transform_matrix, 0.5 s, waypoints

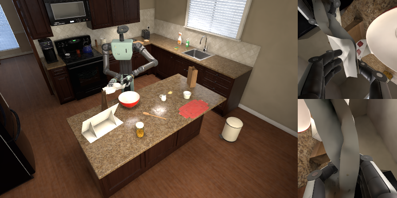R 678 -99 1151, 98 -19 -1, -4 -25 97, 1, tips 0 -20 143, 23 -3 145, 0 -1 146, -23 -4 145. L 701 62 1188, 66 -65 -36, 25 65 -72, 27, tips 0 23 145, 23 -21 147, 0 -21 146, -23 -21 146. Base. Camera 2543 367 2303, -81 1 -59, 1 100 0
right matrix: 0.186 -0.037 0.982 0.678 0.950 -0.250 -0.189 -0.099 0.252 0.968 -0.011 1.151; gripper: 0.001; thumb: 0.000 -0.020 0.143; index: 0.023 -0.003 0.145; middle: 0.000 -0.001 0.146; ring: -0.023 -0.004 0.145
left matrix: -0.705 0.248 0.664 0.701 -0.389 0.648 -0.655 0.062 -0.593 -0.720 -0.361 1.188; gripper: 0.027; thumb: 0.000 0.023 0.145; index: 0.023 -0.021 0.147; middle: 0.000 -0.021 0.146; ring: -0.023 -0.021 0.146
base: 0.000 0.000 0.000

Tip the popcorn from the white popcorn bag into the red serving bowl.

right matrix: 0.185 -0.038 0.982 0.678 0.950 -0.249 -0.189 -0.098 0.252 0.968 -0.010 1.151; gripper: 0.000; thumb: 0.000 -0.012 0.140; index: 0.023 -0.008 0.143; middle: 0.000 -0.009 0.143; ring: -0.023 -0.007 0.143
left matrix: -0.806 0.160 0.570 0.714 -0.416 0.531 -0.738 0.122 -0.420 -0.832 -0.362 1.203; index: 0.023 -0.022 0.147; middle: 0.000 -0.022 0.147
